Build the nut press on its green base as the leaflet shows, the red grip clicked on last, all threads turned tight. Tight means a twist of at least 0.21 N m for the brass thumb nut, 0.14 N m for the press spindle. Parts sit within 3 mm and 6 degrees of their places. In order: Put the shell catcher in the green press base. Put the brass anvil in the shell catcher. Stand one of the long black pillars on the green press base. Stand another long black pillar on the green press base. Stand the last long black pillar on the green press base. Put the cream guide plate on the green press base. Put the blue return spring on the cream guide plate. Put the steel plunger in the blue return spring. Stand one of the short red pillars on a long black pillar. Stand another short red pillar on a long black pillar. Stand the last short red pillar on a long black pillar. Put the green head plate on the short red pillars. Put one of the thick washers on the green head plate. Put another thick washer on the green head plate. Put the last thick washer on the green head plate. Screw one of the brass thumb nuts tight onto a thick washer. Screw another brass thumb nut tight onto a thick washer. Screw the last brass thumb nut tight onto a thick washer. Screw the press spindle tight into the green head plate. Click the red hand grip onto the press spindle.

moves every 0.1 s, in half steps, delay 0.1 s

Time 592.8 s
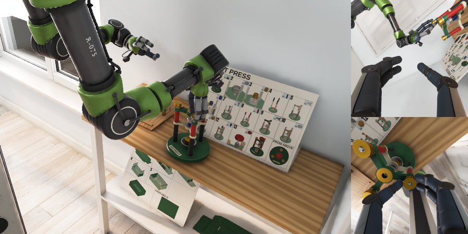C532 R530641475500600499540499408024t500478645i512519647m488521646e472594400 L490611537557485419561573529032t500525646i512476647m488476647e409594501

R498498498502382500500t500500501i500502500
R498498498500388502500t500499500m500501500
R498496498500420502500
R498496498500456502500
Rt500499500i500501500
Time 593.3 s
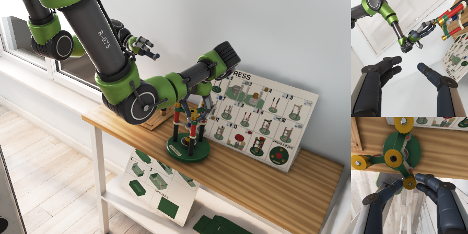C532 R530641475500600500591500460026t500478645i512520646m488521646e482589409 L490611537557485419561573529032t500525646i512476647m488476647e409594501

Ri500501500
Ri500501500
hold
Rt500504500i500495500m500496500
R498500498500502500500i500495500
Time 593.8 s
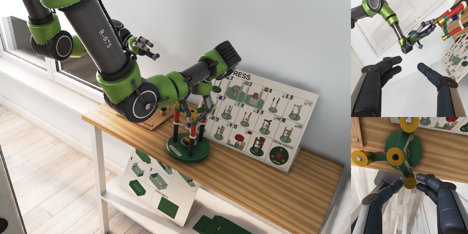C532 R530641475500600500593500463027t500477645i512521646m488522646e483589410 L490611537557485419561573529032t500525646i512476647m488476647e409594501

R498500498500506500500m500496500
R498500498500508500500t500499500i500495500m500496500
R498498498500528500500t500500501i500499500m500499500
R498500498500562500500t500506498i500495498m500496498
R498500498500594500500t500512496i500491497m500492497
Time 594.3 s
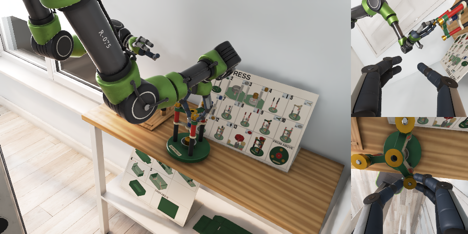C532 R530641475500600500589500455021t500479646i512517647m488518647e482589409 L490611537557485419561573529032t500525646i512476647m488476647e409594501

R498500498500612500500m500491497
R498498498500618498500t500512495i500491496m500491497
R500498498502618498500t500513495i500489496m500490497
R500498498502618498500t500514495
R500498498502618498500m500489496
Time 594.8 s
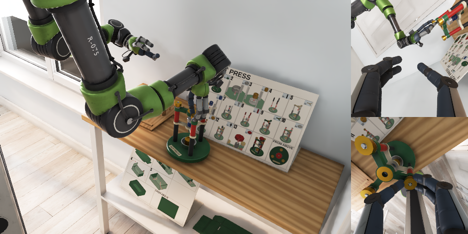C532 R530641476500600499523499403017t500482645i512515646m488517646e471594400 L490611537557485419561573529032t500525646i512476647m488476647e409594501

R498498498502620498500
R500496498502620498500
R500496498502598498500
R500496500502562498500
hold
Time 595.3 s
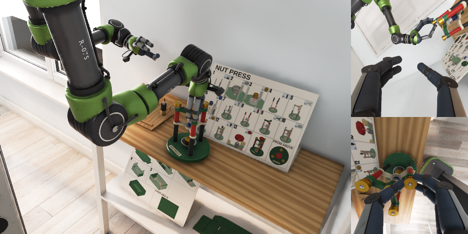C532 R530641475499600500454499411017t500482645i512515646m488516646e465596396 L490611537557485419561573529032t500525646i512476647m488476647e409594501

R498496500500510498500
hold
hold
hold
R498498500500494500500t500510496i500491497m500492497
R498498500500482500500t500503499i500497499m500497499
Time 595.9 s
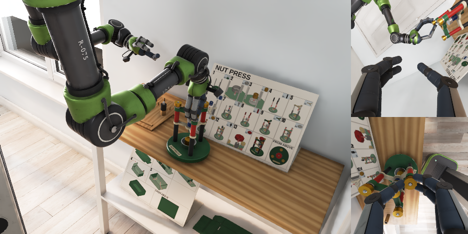C532 R530641475500600500448500415017t500482645i512516646m488517646e464596395 L490611537557485419561573529032t500525646i512476647m488476647e409594501

R498498498500452500500t500499500i500501500m500501500
R498498498500420500500t500498500i500502500m500502500
R498498500500396500500t500497500i500503500m500503500
R498498498502384500500
R498498498502382500500i500501500
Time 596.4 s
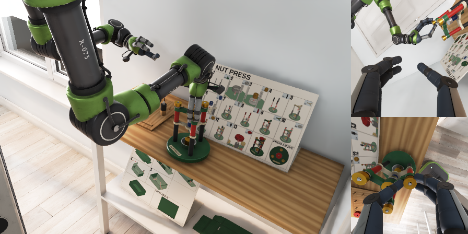C532 R530641476500600499490499400023t500479645i512519647m488519646e468595398 L490611537557485419561573529032t500525646i512476647m488476647e409594501

R498498498502380500500
R498498498502380500500t500501500
R498498498502380500500i500502500
R498498498500382502500t500499500m500501500
R498498498500388502500
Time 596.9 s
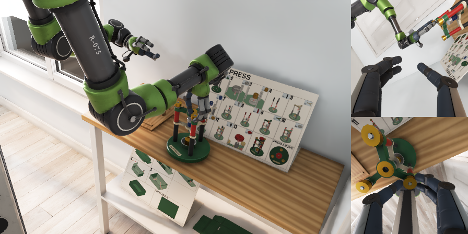C532 R530641475501600500562500422024t500479645i512520647m488520646e476592404 L490611537557485419561573529032t500525646i512476647m488476647e409594501

R498496498500420502500
hold
R498498498500484500500
Rt500500501
hold
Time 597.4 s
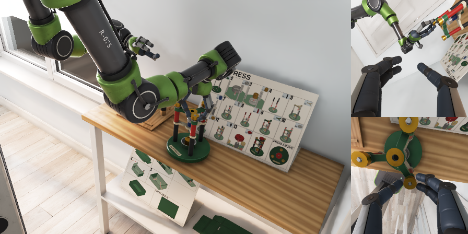C532 R530641475500600500593500463027t500477645i512521647m488521646e482589410 L490611537557485419561573529032t500525646i512476647m488476647e409594501

hold
R500498498500502500500t500505500i500495500m500496501
R500498498500504500500t500506500
R498498498500508500500t500506500i500495500m500496500
R498500498500516500500t500501500i500495500m500494500
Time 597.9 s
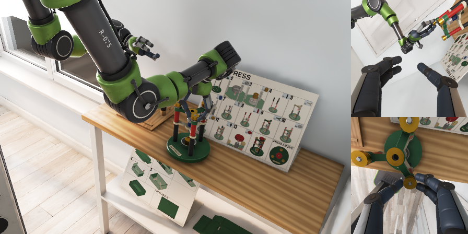C532 R530641475500600500593500463021t500480646i512519647m488519647e483589410 L490611537557485419561573529032t500525646i512476647m488476647e409594501

R498500498500546500500t500503499i500499499m500498499
R500500498500578500500t500508497i500495498m500494498
R500500498502604500500t500515494i500491496m500490496
R500498498502614500500t500518492i500488495m500487495
R500498498502618498500t500517493i500488496
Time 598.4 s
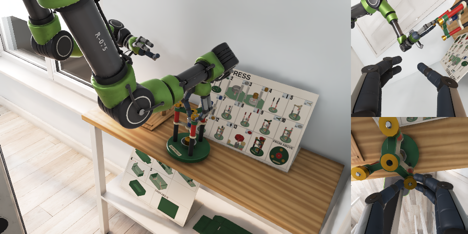C532 R530641476500600499573500432018t500482646i512516646m488517647e479591406 L490611537557485419561573529032t500525646i512476647m488476647e409594501

R500498498500618498500
R500496498500618498500
R500496498502618498500
R500496498502618498500
R500496498502612498500
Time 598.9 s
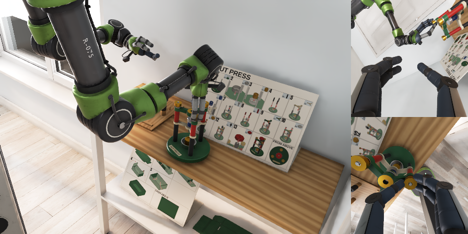C532 R530641476500600499498499400017t500483645i512516646m488517646e469595398 L490611537557485419561573529032t500525646i512476647m488476647e409594501

R500496498502582498500
hold
hold
hold
hold
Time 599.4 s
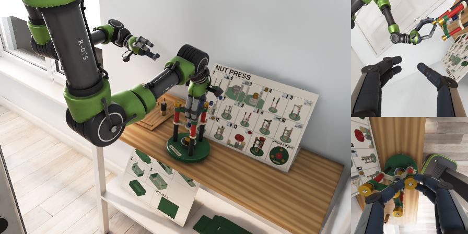C532 R530641476500600500448500415017t500483645i512516646m488517646e465596396 L490611537557485419561573529032t500525646i512476647m488476647e409594501

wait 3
R498494498
hold
hold
R496496497500494500500t500512496i500491497m500491497
R496496497500484500500t500504499i500497499m500497499
R496496497500452500500t500499500i500501500m500501500
R496496497500420500500t500498500i500502500m500502500
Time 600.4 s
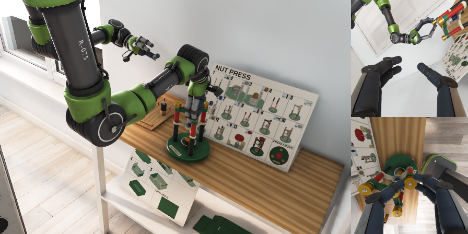C532 R530641476500600500451500413017t500482645i512517646m488517646e465596396 L490611537557485419561573529032t500525646i512476647m488476647e409594501

R496496497500396500500t500497500i500503500m500504500
R498498498502386500500i500503500
R498500498502382500500t500499499
R500498500502380500500
R498498498502380500500
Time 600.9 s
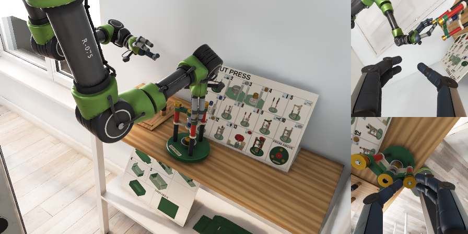C532 R530641475500600499515499401025t500478646i512520647m488521647e470594399 L490611537557485419561573529032t500525646i512476647m488476647e409594501

R498498500500382502500t500499500i500501500
R498498498500382502500
R498498498500388502500
R498496498502418502500
hold
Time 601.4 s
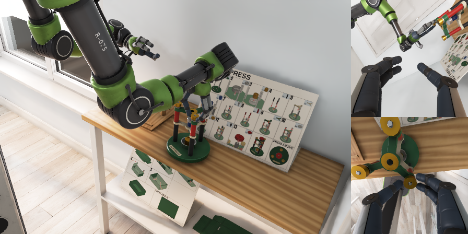C532 R530641475500600500584500446027t500478645i512521647m488521647e480590408 L490611537557485419561573529032t500525646i512476647m488476647e409594501

hold
hold
hold
hold
hold
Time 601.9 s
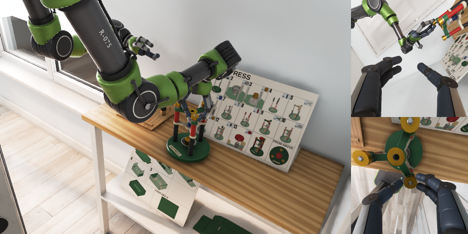C532 R529641475499600500593501463027t500478645i512522647m488521647e483589410 L490611537557485419561573529032t500525646i512476647m488476647e409594501

R500500498
R500502498
R500502498500500498500
hold
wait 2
R499498496500502500500t500504501i500495500m500495500
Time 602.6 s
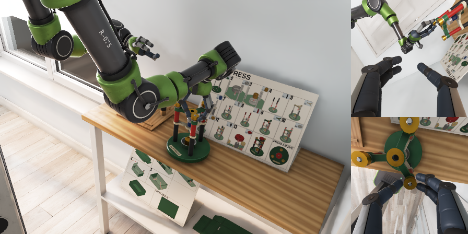C532 R530641476500600500593500463027t500478645i512522647m488521647e483589410 L490611537557485419561573529032t500525646i512476647m488476647e409594501

R499498496500504500500
R498498498500508500500t500504500i500495500m500495500
R498500498500516500500t500501500i500494500m500499500
R498500498500544500500i500497500
R500500498500578500500t500507497i500496498m500494498
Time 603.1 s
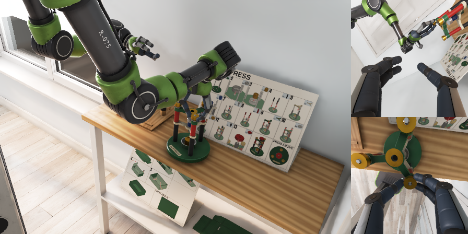C532 R530641475500600500589500454020t500480646i512516647m488518647e482589409 L490611537557485419561573529032t500525646i512476647m488476647e409594501

R498500498500604500500t500513496i500493497m500490497
R498498498500614500500t500515494i500491496m500489496
R498498498502618500500t500513495i500492497
R500498498502618500500t500514495i500490497m500489496
R500498498502620498500t500515494i500489496m500488495
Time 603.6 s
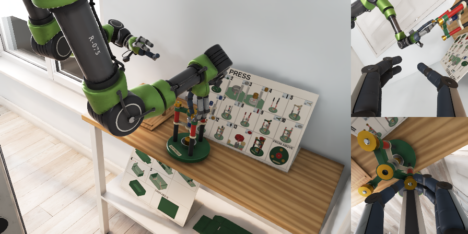C532 R530641476500600499539499408017t500482645i512516646m488517647e474593402 L490611537557485419561573529032t500525646i512476647m488476647e409594501

R498496498502620498500t500516494
R498496498500618498500m500487496
R498496498502612498500
R500496498502580498500
R498496498502546498500
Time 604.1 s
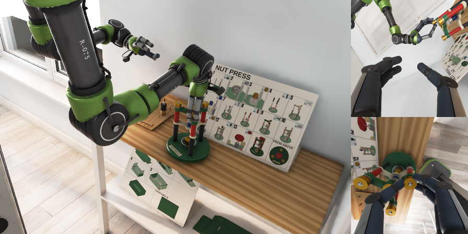C532 R530641475499600500459499409017t500482645i512516646m488517647e466595396 L490611537557485419561573529032t500525646i512476647m488476647e409594501

hold
Rt500513495i500490496m500489496
Rt500515494i500489496m500488495
Rt500513495i500490497m500489496
R498498500500496498500t500507498i500495498m500494498
R498498500500490500500t500501500i500499500m500500501
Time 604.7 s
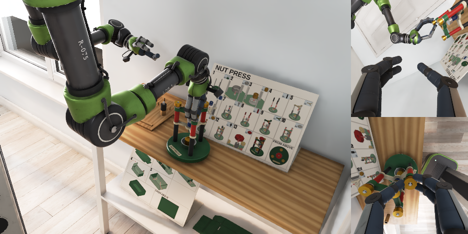C532 R530641475500600500447500415017t500482645i512516647m488517647e464596395 L490611537557485419561573529032t500525646i512476647m488476647e409594501

R498498500500468500500t500498500i500501500m500501500
R498498498500436500500t500497500i500502500m500502500
R498500498500406500500t500496499i500503499m500504499
R498500498500390500500
R498498500502384500500t500498500i500502500
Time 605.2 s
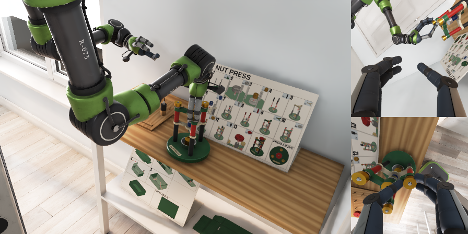C532 R530641475500600499482499402024t500478645i512519646m488520647e466595396 L490611537557485419561573529032t500525646i512476647m488476647e409594501

R498498498502382500500t500500501i500502500
R498496498502380500500
R498498498502380500500
R498498498502380500500i500501500
R498498498500382500500
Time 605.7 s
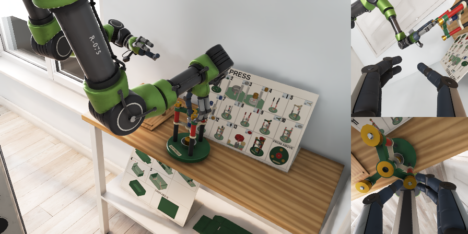C532 R530641475500600500562500421027t500478646i512521646m488522647e475593403 L490611537557485419561573529032t500525646i512476647m488476647e409594501

R498498498500402502500
R498496498500438502500
hold
R498498498
hold
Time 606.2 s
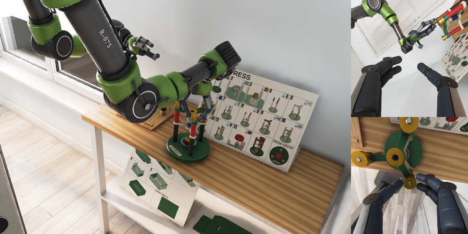C532 R530641475500600500593500463027t500478646i512521646m488522647e482589410 L490611537557485419561573529032t500525646i512476647m488476647e409594501

hold
R500500498500502500500t500505499i500497500m500496500
R500500498500504500500t500506499i500496500m500495500
R500498498500508500500t500506500i500496500
R498498498500516500500t500499500i500496500m500495500
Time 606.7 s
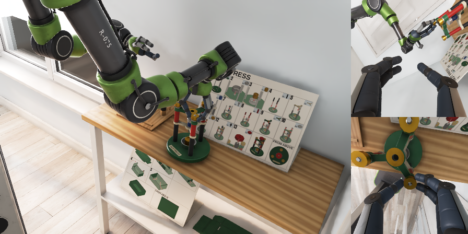C532 R530641475500600500592500462021t500481646i512518646m488519647e483589410 L490611537557485419561573529032t500525646i512476647m488476647e409594501

R498498498500546498500t500499500i500496500m500500499
R500500498500578498500t500502499i500501500m500499499
R498500498500604500500t500509497i500497499m500495498
R498498498500614500500t500515495i500493497m500490497
R498498498502618500500t500518493i500489496m500487496
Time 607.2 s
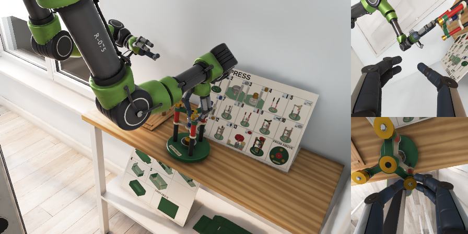C532 R530641476500600499567499426019t500481645i512517646m488518646e478591406 L490611537557485419561573529032t500525646i512476647m488476647e409594501

R500498498502618500500i500489496
R501498496502620498500
R501496496502620498500i500489496
R499496496500620498500
R499496496502612498500
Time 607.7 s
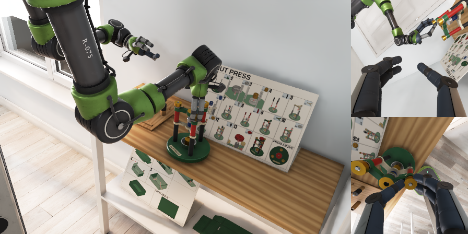C532 R530641476499600499489499401017t500483645i512516646m488517646e469595398 L490611537557485419561573529032t500525646i512476647m488476647e409594501

R498496498502580498500
R498496498502544498500
hold
hold
hold
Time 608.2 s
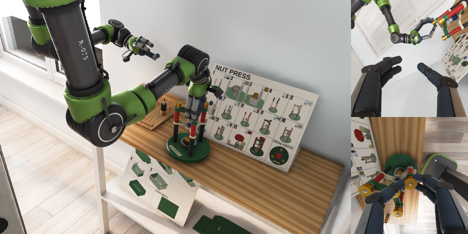C532 R530641475500600500448500415017t500483645i512516646m488517646e465596395 L490611537557485419561573529032t500525646i512476647m488476647e409594501

hold
R498496498500494498500t500508497i500494498m500494498
R496496497500484500500t500499500i500499500m500499500
R496496497500452500500t500498500i500501500m500501500
R496498497500418500500t500498500i500503500m500503500
R498498498500392500500t500497500i500504500m500504500
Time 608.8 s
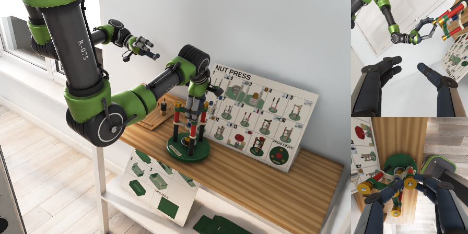C532 R530641475500600500456500410020t500481645i512517646m488518646e465596396 L490610537557485419561573529032t500525646i512476647m488476647e409594501

R498498498500380500500t500496500i500505500m500506500
R498498498502376500500t500496500m500504500
R498498500502376500500t500497500i500503500
R500498498502376500500
R498498498502382500500
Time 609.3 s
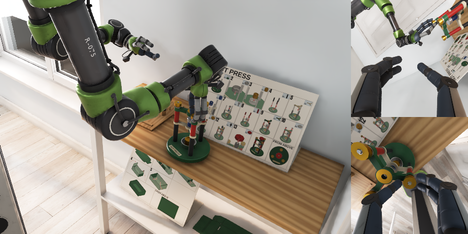C532 R530641475500600499543499410031t500475646i512523646m488523646e475593402 L490611537557485419561573529032t500525646i512476647m488476647e409594501

R498498498502416500500
R498498498502454502500
hold
hold
hold
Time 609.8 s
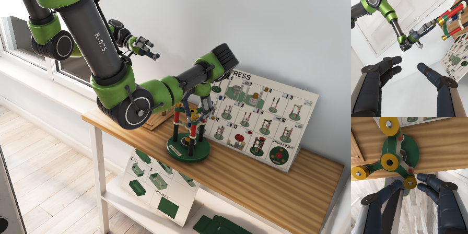C532 R530641475500600500579500438032t500475646i512524646m488524646e479591406 L490611537557485419561573529032t500525646i512476647m488476647e409594501

hold
Rt500505500i500495500m500495500
hold
Rt500505500
Rt500505500i500495500m500495500
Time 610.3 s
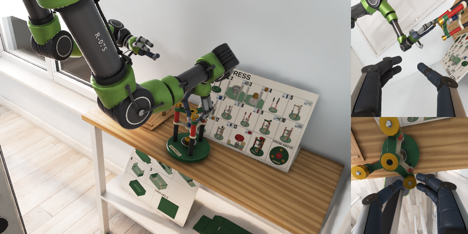C532 R530641475499600500579501439026t500478646i512521647m488521647e479591406 L490611537557485419561573529032t500525646i512476647m488476647e409594501

Rt500505500i500495500m500495500
Rt500500499i500499500m500495500
Rt500506498i500495499m500496499
Rt500518492i500486495m500488495
Rt500528486i500478491m500480491
Rt500523490i500483493m500484493
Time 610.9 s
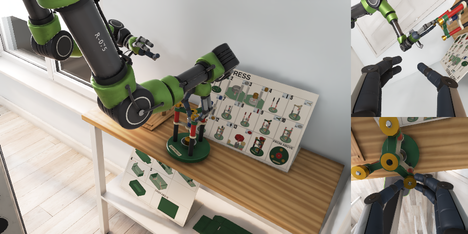C532 R530641475499600500579501438019t500481645i512517647m488516647e479591406 L490611537557485419561573529032t500525646i512476647m488476647e409594501

R500498498500508500500i500483493
R500496498500526500500t500521491
R500496498500542500500
R500498498500552500500
R500498498500550500500
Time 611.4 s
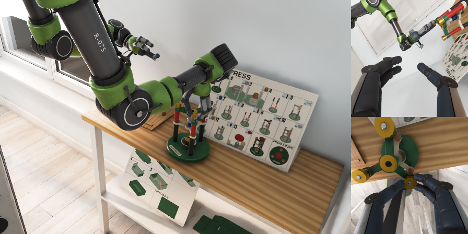C532 R530641475500600500572500430017t500482645i512517647m488516646e478591405 L490611537557485419561573529032t500525646i512476647m488476647e409594501

R500496498500546498500
R500496498500534498500
hold
R500496498502510500500
Rt500523490i500481492m500483493
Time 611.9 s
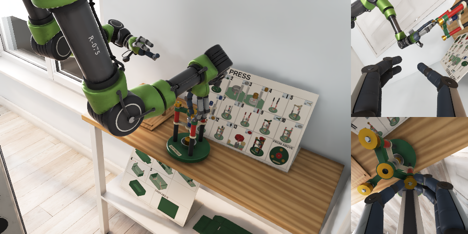C532 R530641475500600500548500412017t500482645i512517647m488516646e474593402 L490611537557485419561573529032t500525646i512476647m488476647e409594501

Rt500526488i500479491m500481492
Rt500528486i500477489m500478490
R498498498500504500500t500529485i500476489
R500498498500522500500
R500496498500544500500m500477489
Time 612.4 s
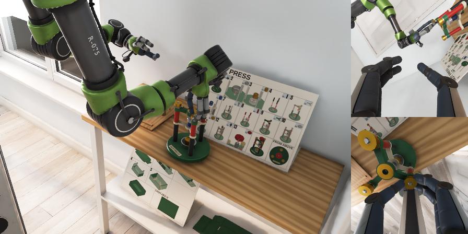C532 R530641476500600500547500412016t500483645i512517646m488515646e474593402 L490611537557485419561573529032t500525646i512476647m488476647e409594501

R500496498500552500500
R500496498500546500500
R500496498502530500500
hold
hold
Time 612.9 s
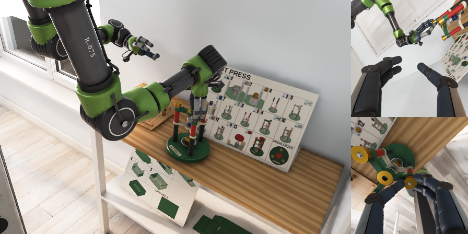C532 R530641476499600500520500402016t500483644i512517646m488515646e471594399 L490611537557485419561573529032t500525646i512476647m488476647e409594501

hold
R498496498500500498500
hold
hold
hold
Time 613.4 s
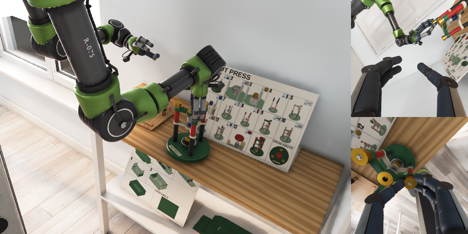C532 R530641476500600500518500402016t500483644i512517646m488515646e470594399 L490611537557485419561573529032t500525646i512476647m488476647e409594501

hold
hold
R499494496
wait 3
R498494498500524500500
R498494498500546500500
R498494498500554500500
